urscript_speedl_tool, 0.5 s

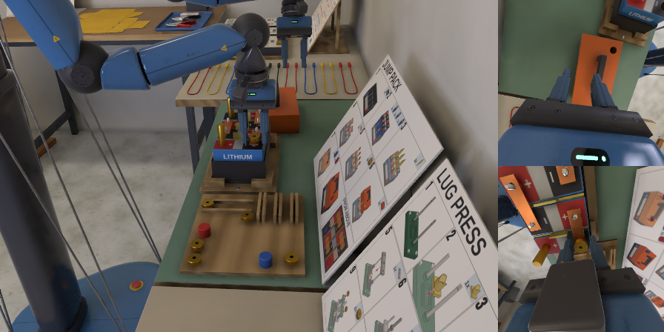R -7 454 897, 0 100 0, 100 0 -9, 33. L 110 410 1247, -1 91 -41, -100 0 3, 40. Base. Camera 570, -2 51 86, 100 4 0

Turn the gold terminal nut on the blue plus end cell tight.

speedl(in_tool([0.000, 0.000, 0.002, -0.01, 0.00, -0.15]), a=5) # right
rq_move(220) # right
speedl(in_tool([0.000, 0.000, 0.000, 0.00, 0.00, 0.00]), a=5) # left
rq_move(145) # left
set_base([0.000, 0.000, 0.000])
